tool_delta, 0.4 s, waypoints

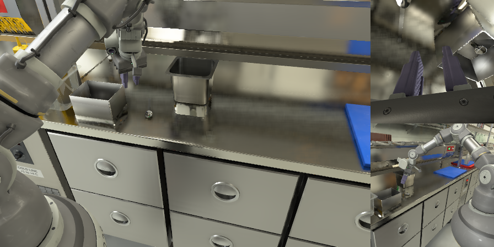R -204 470 871, -18 94 30, -86 0 -52, 30. Camera 609, -2 60 80, 100 3 0

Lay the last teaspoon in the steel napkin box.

R531463536512500533500
